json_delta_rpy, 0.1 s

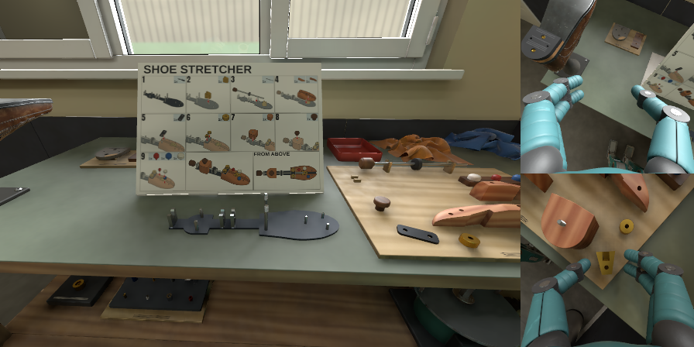R 361 -648 45, 31 23 -92, 56 -83 -1, 47, tips 0 -33 145, 12 32 147, -12 32 147. L 507 349 260, 60 16 -78, 26 -97 0, 69, tips 0 44 145, 12 -43 147, -12 -43 147. Base. Head -7 28. Camera 197 -11 254, 88 -11 -46, -12 -99 0

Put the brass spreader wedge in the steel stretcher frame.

{"right": {"position": {"x": 0.1, "y": -0.2, "z": -2.3}}}
